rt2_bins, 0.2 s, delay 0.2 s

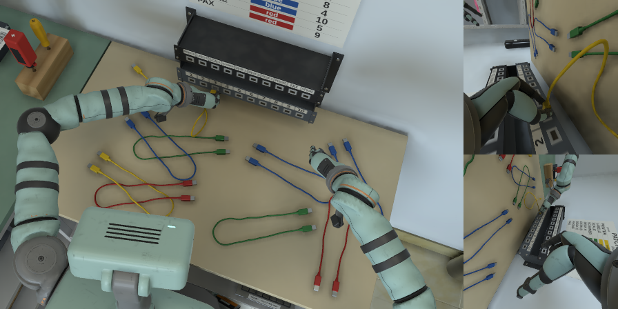R 533 -271 244, 63 -23 -74, 35 94 0, 60, tips 13 -11 103, 13 88 104, 5 37 62. L 686 79 104, 73 0 -69, -2 100 -2, 4, tips 14 -27 104, 14 -49 105, 6 -37 53. Base. Camera 30 -172 1219, 41 11 -91, 33 -94 3

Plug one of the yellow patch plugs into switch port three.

0 128 128 128 128 128 128 65 128 128 128 128 128 128 128 128 128 128 128 128 128 128 128 255 128 128 128 128 128 128 128 128 128 128 128 128
